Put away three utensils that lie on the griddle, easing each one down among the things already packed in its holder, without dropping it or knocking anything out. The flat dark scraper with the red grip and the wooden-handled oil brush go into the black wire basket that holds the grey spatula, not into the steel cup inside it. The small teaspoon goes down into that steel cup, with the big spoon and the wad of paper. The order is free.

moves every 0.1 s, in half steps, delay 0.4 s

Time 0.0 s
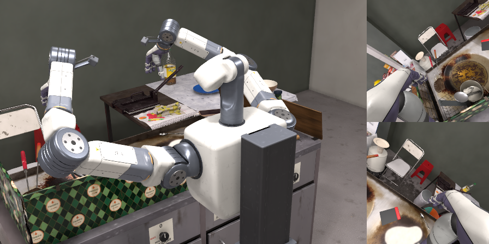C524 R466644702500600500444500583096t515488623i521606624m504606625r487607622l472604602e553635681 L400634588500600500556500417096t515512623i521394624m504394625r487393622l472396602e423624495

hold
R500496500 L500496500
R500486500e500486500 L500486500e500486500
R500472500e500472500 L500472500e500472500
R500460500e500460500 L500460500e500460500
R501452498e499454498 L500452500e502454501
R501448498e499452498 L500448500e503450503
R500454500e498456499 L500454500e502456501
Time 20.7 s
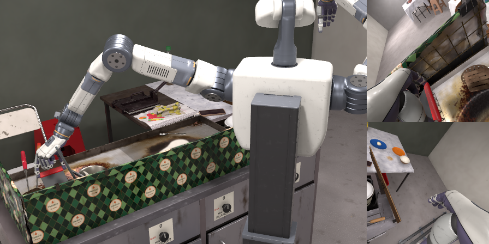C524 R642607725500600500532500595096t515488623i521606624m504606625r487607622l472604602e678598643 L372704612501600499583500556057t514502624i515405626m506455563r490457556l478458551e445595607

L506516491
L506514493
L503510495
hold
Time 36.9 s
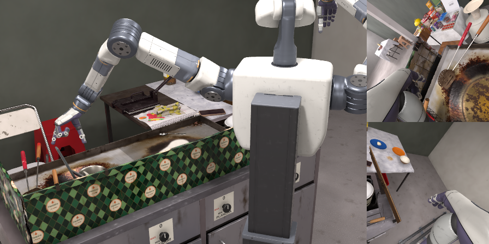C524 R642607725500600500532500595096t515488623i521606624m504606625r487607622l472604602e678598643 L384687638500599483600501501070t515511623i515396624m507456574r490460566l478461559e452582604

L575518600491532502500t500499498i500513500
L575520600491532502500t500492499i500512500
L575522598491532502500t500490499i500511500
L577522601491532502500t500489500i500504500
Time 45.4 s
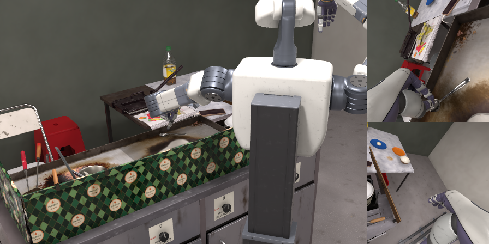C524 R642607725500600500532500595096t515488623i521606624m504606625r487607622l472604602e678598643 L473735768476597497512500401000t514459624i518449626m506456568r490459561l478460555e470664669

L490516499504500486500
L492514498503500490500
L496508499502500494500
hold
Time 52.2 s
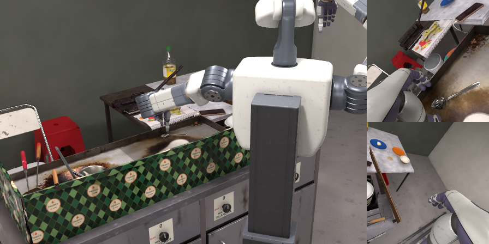C524 R642607725500600500532500595096t515488623i521606624m504606625r487607622l472604602e678598643 L470733764500600500526500403055t515487625i524417626m506416626r490460566l479461559e463661662

L500518500t500496499i500503499m500503499r500500499
L500518500t499500500i500501500m500500501r499500500
L500520500t500501500m500499500r499500500
L500522500m500499500r500500501
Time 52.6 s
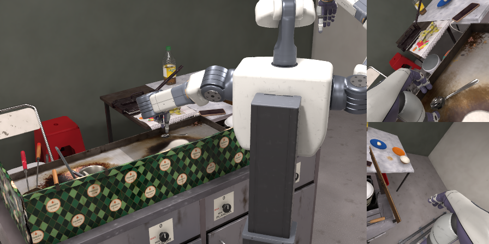C524 R642607725500600500532500595096t515488623i521606624m504606625r487607622l472604602e678598643 L470735764500600500523499403045t515483624i524423626m507423625r490460566l479461559e463662662

L500520500
L500518500
L500516500
L500514500
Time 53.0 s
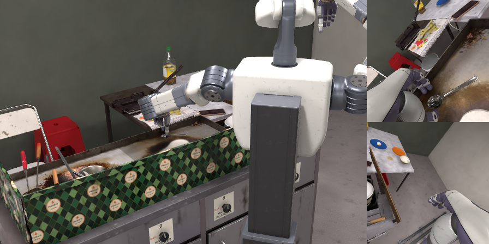C524 R642607725500600500532500595096t515488623i521606624m504606625r487607622l472604602e678598643 L470739764500600499523499403042t515482624i524424625m506424626r490460566l479461559e465664662

L500512500
L500510500
hold
Lm500499500
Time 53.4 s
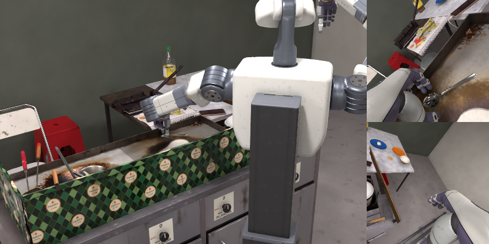C524 R642607725500600500532500595096t515488623i521606624m504606625r487607622l472604602e678598643 L470743764500600499523499403044t515483624i524424626m506424625r490460566l479461559e467666663

hold
Lt500495500i500506500m500504500
hold
Lm500504500
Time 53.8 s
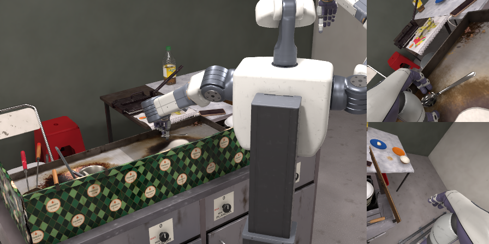C524 R642607725500600500532500595096t515488623i521606624m504606625r487607622l472604602e678598643 L470745764500600500523500403043t515483624i524424626m507425625r490460566l479461559e468667663

L500502500t500496500i500506500m500504500
Lt500496500i500506500m500504500
Li500506500m500504500
Lt500496500i500506499m500504500
Lt500496500i500506499m500504500
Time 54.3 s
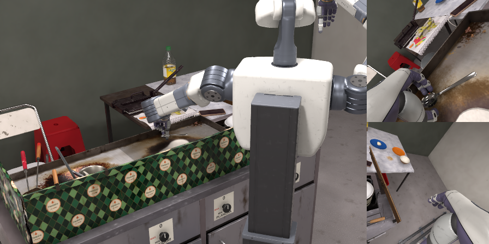C524 R642607725500600500532500595096t515488623i521606624m504606625r487607622l472604602e678598643 L470745764500600500523500403034t515478624i524429626m507429625r490460566l479461559e467667663

Lt500496500i500506500m500504500
L500502500500502500500t500495500m500504500
Lt500495500i500504500m500504500
Lt500495500i500506500m500505500
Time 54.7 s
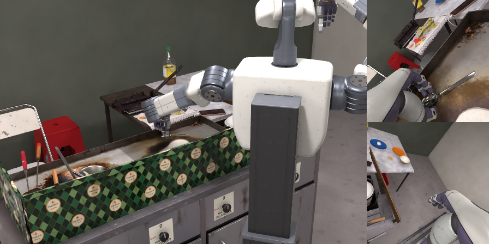C524 R642607725500600500532500595096t515488623i521606624m504606625r487607622l472604602e678598643 L470745764500600500523500403024t515474624i524436625m507434625r490460566l479461559e468667663

Lt500495500m500505500
Lt500495500i500506500m500505500
Lt500495500i500505500m500505500
Lt500495500m500505500
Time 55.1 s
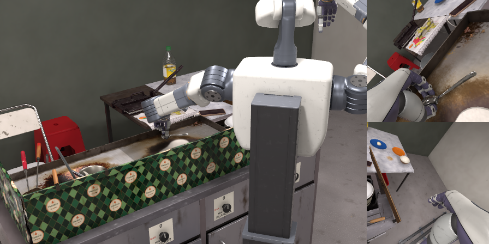C524 R642607725500600500532500595096t515488623i521606624m504606625r487607622l472604602e678598643 L470745764500600500522500402015t515470625i524442625m507439625r490460566l479461559e467667663

Lt500494499i499501499m500505500
Lt500497499i499502499m500502500
Lt500493497i498506498m499502498r500500499
Lt501488496i498508498m499504497r500500497l500500498
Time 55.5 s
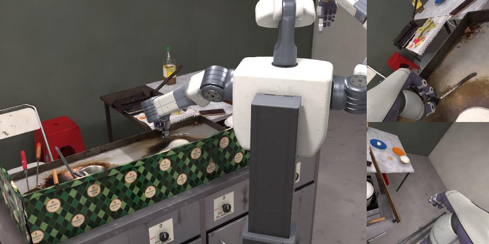C524 R642607725500600500532500595096t515488623i521606624m504606625r487607622l472604602e678598643 L470744764500600500522500402004t515465625i524447626m507445625r490460566l479461559e467667663

Lt502484495i498509497m499506497l501500497
Lt502486496r500500497
Lr500500497l501499497
Lr500500497
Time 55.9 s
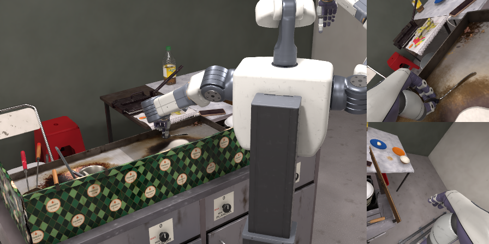C524 R642607725500600500532500595096t515488623i521606624m504606625r487607622l472604602e678598643 L470745764500600500522500402000t515463624i524449626m506447625r490460566l479461559e467667663

Lr500500497l500500498
Lm500505497r500500497l500500498
hold
L499502502r500499497l500499498
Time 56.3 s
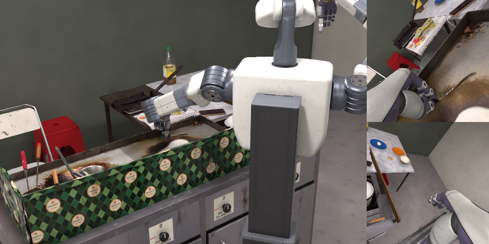C524 R642607725500600500532500595096t515488623i521606624m504606625r487607622l472604602e678598643 L470745764500600500522500402000t515462624i524449626m506448625r490460562l479460556e467667663

L499496502
L499490502
L499484502r499499499l500499499
L498478499
L499472496
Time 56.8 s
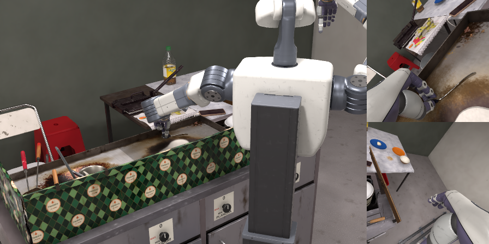C524 R642607725500600500532500595096t515488623i521606624m504606625r487607622l472604602e678598643 L470745764500600500522500402000t515462624i524450626m506448624r490460559l479460553e467667663

L500470494i497508497r500499499l500499499
L499466489
L494462484e471468486
L492458475
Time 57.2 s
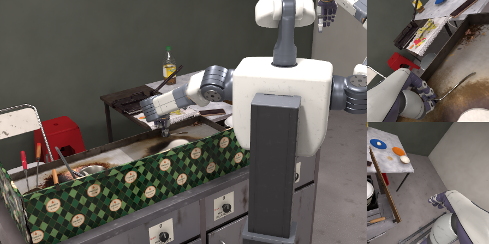C524 R642607725500600500532500595096t515488623i521606624m504606625r487607622l472604602e678598643 L470742764500600500522500402000t515461624i524449626m506448624r490459557l478459552e466666663

L491460471
L493474480
hold
hold
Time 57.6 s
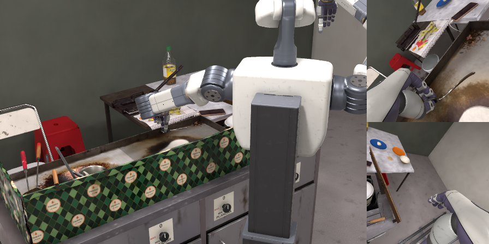C524 R642607725500600500532500595096t515488623i521606624m504606625r487607622l472604602e678598643 L470735762500600500522500402000t515461624i523449626m506448624r490458556l478458551e461661660

hold
hold
L490474483494496507500
L476448465490492516500
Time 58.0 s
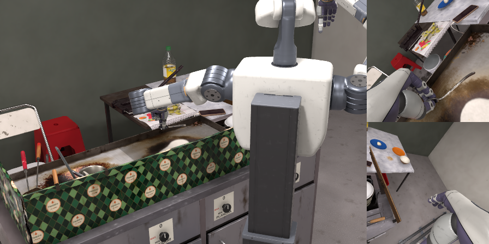C524 R642606725500600500532500595096t515488623i521606624m504606625r487607622l472604602e678598643 L468729758500600500522500402000t515461624i523449626m506448624r490458556l478458551e456656657

L463430445484490521500
L457428427479488524500
L452428417479486525500
L449434410476486527500
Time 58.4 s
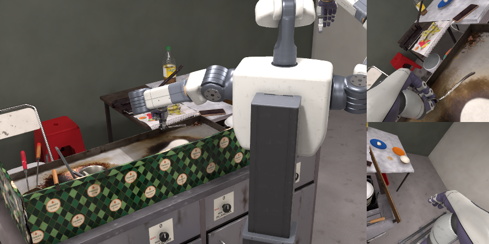C524 R642607725500600500532500595096t515488623i521606624m504606625r487607622l472604602e678598643 L468728757499600498523498403000t515461624i523449626m506448624r490458556l478458551e455655656

L448440406474486526500
L449442402474486526500
L448444399473486524500
L446448399473486524500
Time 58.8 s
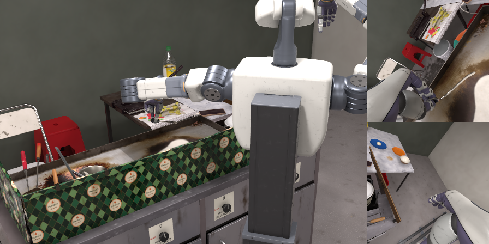C524 R642607725500600500532500595096t515488623i521606624m504606625r487607622l472604602e678598643 L458713742483597485532492406000t515461624i523449626m506448624r490458556l478458551e448640650

L444450398473486524500
L446454397471486523500
L445456396472484521500e504434468
L445458395470484521500
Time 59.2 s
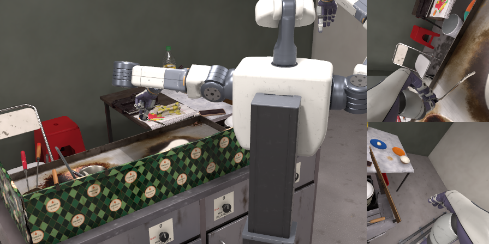C524 R642607725500600500532500595096t515488623i521606624m504606625r487607622l472604602e678598643 L447700722467589467543483412000t515461624i523449626m506448624r490458556l478458551e444622644

L445458395470486521500
L445460395470486521500
L446464393470486519500
L444466392470486519500
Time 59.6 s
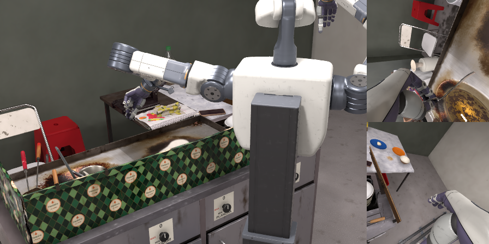C524 R642607725500600500532500595096t515488623i521606624m504606625r487607622l472604602e678598643 L435690700458574448556476421000t515461624i523449626m506448624r490458556l478458551e444606637

L444468390468486519500
L446470391469486517500
L447474389469486517500
L448478391469486515500
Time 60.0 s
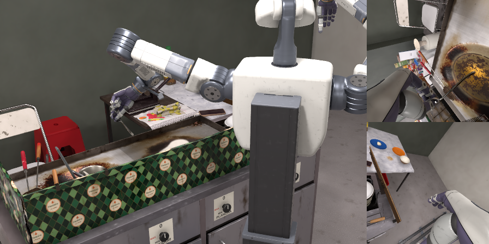C524 R642607725500600500532500595096t515488623i521606624m504606625r487607622l472604602e678598643 L423681677454555430567469433000t515461624i523449626m506448624r490458556l478458551e447593631

L451484394470486513500
L456492401474488512500
L466502419481492509500
L476506436488494507500t501488495m499504498r500499500
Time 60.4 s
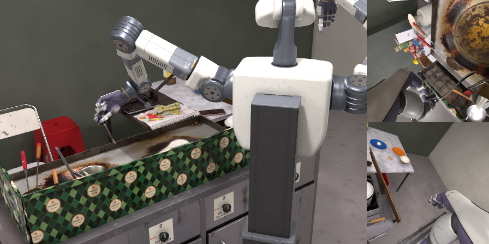C524 R642607725500600500532500595096t515488623i521606624m504606625r487607622l472604602e678598643 L412674653457532416577465447000t515461624i523449626m506448624r490458556l478458551e451584629

L487508462493498502500
L495508478
L500506492
L501502498
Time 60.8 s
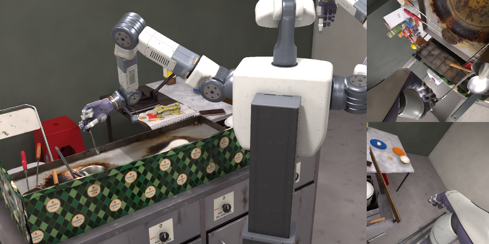C524 R642607725500600500532500595096t515488623i521606624m504606625r487607622l472604602e678598643 L403671632462512408584464461000t515461624i523449626m506448624r490458556l478458551e452582630

hold
hold
L502514501
L506530502
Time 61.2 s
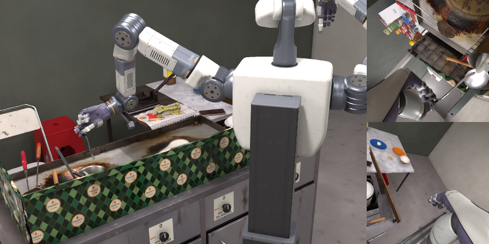C524 R642607725500600500532500595096t515488623i521606624m504606625r487607622l472604602e678598643 L401672626463508407585463463000t514461624i523449626m505448624r490457556l478458551e452582630

L508542500
L506548502
L506550502
L508550500
L511550499
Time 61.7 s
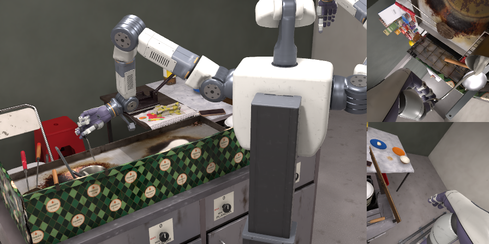C524 R642607725500600500532500595096t515488623i521606624m504606625r487607622l472604602e678598643 L402675626463509407585463463000t514461624i523449626m505448624r490457556l478458551e451585631

L508548500502500501500
L506542502
L506534502
L504528499
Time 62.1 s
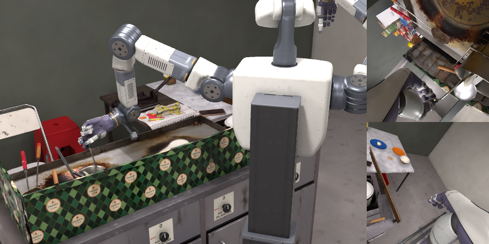C524 R642607725500600500532500595096t515488623i521606624m504606625r487607622l472604602e678598643 L403685627463509407585463463000t514461624i523449626m505448624r490457556l478458551e448593634

L504524499
L504522499
L504520499t502489496
L504516499
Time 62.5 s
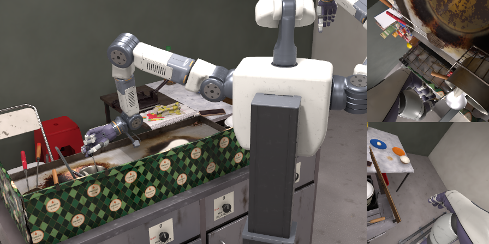C524 R642607725500600500532500595096t515488623i521606624m504606625r487607622l472604602e678598643 L405694627463509407585464462000t514461624i523449626m505448624r490457556l478458551e446601637

L502512501
hold
hold
hold
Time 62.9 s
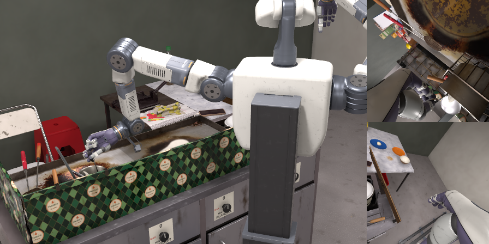C524 R642607725500600500532500595096t515488623i521606624m504606625r487607622l472604602e678598643 L405699626463509407585464462000t514462624i523449626m505448624r490457556l478458551e445605638

Lt501494498i499504498m500502499
Lt499500500i500501500m500501500
Lt500502500i500498500m500498500
Lt500504500i500496500m500495500
Lt501510500i500486499m500488500r500501502l500501501
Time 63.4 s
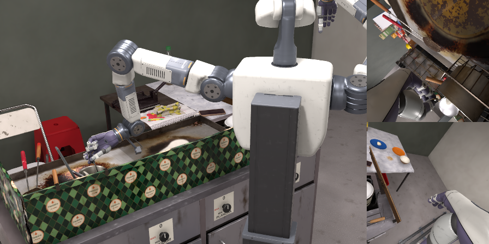C524 R642607725500600500532500595096t515488623i521606624m504606625r487607622l472604602e678598643 L406700626463509407585464462000t514462624i523449626m505448624r490457556l478458551e444606638

Lt501516500i499481500m500484501r500502504l501502505
Lt501510501i500484500r500501503l500502503
Lt500505500i500492500m501493501r500501506l501502505
Li501498500l500501504
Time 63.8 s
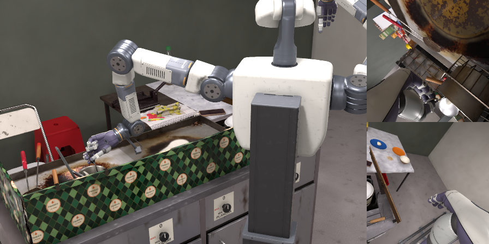C524 R642607725500600500532500595096t515488623i521606624m504606625r487607622l472604602e678598643 L406700626463509408585464462004t514465624i523447626m505445624r490457556l478458551e444606638

Li501500500r500501505l501501504
hold
Lr500500502l501500502
Lr500500501l500500501
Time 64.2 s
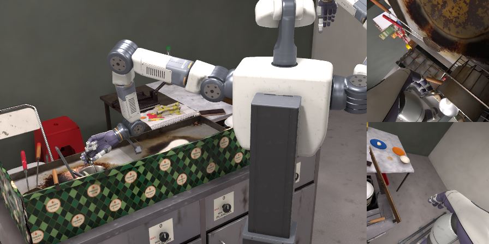C524 R642607725500600500532500595096t515488623i521606624m504606625r487607622l472604602e678598643 L406700626463509408585464462032t515477624i523429626m506430625r490459562l478461556e444606638

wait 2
L497500503t500512501i500488500m500487500
L496500507t500517501i500484500m500483500
L496500514t500515500
L498498522
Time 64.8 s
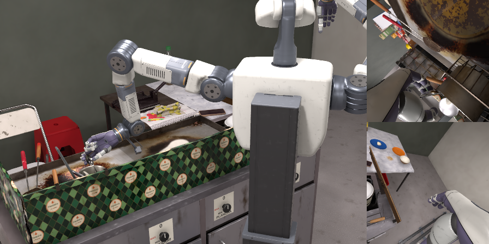C524 R642607725500600500532500595096t515488623i521606624m504606625r487607622l472604602e678598643 L406700626463509408585464462032t515477624i524429626m506430626r490460566l479461559e444606638

L500496531
L504494538
L508486550
L509472560
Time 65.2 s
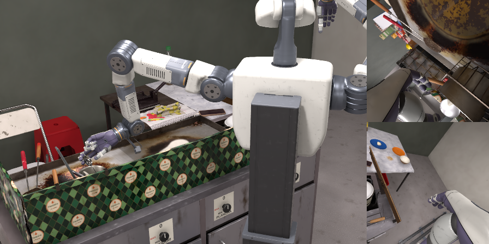C524 R642607725500600500532500595096t515488623i521606624m504606625r487607622l472604602e678598643 L405700628463509408585464462060t515491625i524415626m506415626r490460566l478461560e444607638

L507450568
L506432570
L505418567
L502410563
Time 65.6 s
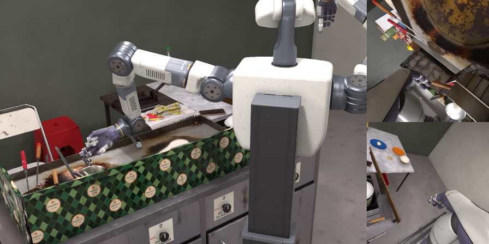C524 R642607725500600500532500595096t515488623i521606624m504606625r487607622l472604602e678598643 L406699636463509408585464462065t515493624i524413626m506413626r490460566l478461560e444608639

L501412550
L501424535
L501454519
hold
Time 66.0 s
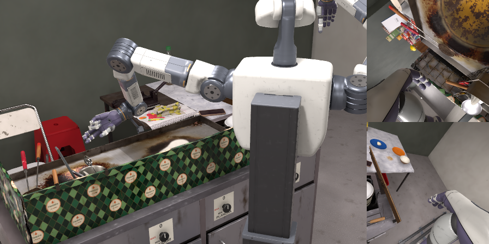C524 R642607725500600500532500595096t515488623i521606624m504606625r487607622l472604602e678598643 L407686650463510408585464462065t515493624i524413626m506413626r490460566l478461560e445604637

hold
hold
hold
hold
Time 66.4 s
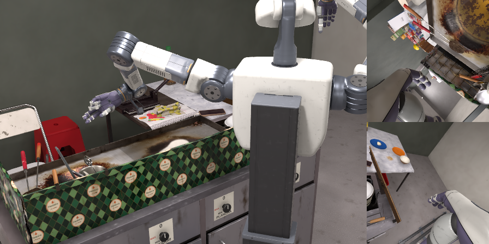C524 R642607725500600500532500595096t515488623i521606624m504606625r487607622l472604602e678598643 L408671658463510408585464462065t515493624i524413626m506413626r490460566l478461560e446598635

hold
hold
hold
hold
